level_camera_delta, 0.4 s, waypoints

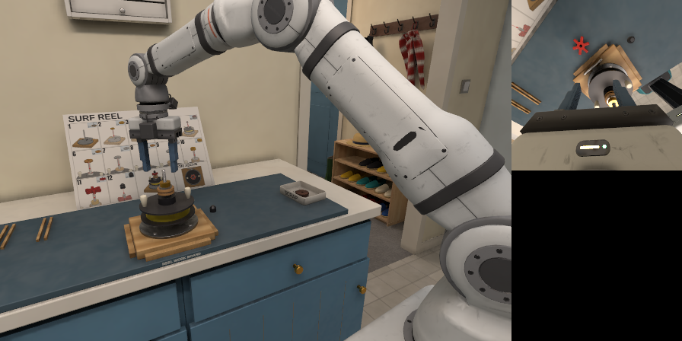R -237 217 693, 1 100 0, 99 -1 -14, 61. Camera 381, 0 31 95, 100 1 0

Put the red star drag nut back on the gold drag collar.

R472593565501477500500
